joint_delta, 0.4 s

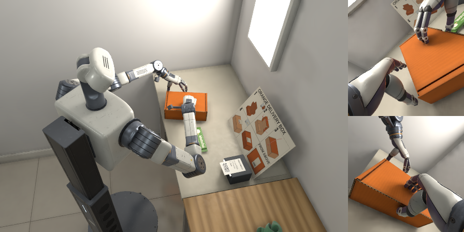R joints 30 22 -43 93 26 -46 14, 616 -37 866, 27 19 -94, 81 49 33, 64, tips 14 6 125, 21 83 125, 4 86 125, -13 82 122, -27 82 109. L joints 55 14 -43 39 84 -57 -60, 712 106 843, 4 -18 -98, -51 84 -17, 96, tips 15 10 123, 22 -102 126, 4 -105 125, -13 -105 122, -28 -103 103. Torso joints 740. Base. Camera -382 -703 2113, 53 41 -74, 61 -79 0

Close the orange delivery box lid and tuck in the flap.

R500497498490501506497498t500501500i500500500m500499500r500500500l500500500 L505496501489502498494500t500500500i500498499m500500500r500500500l500500500 B500500500
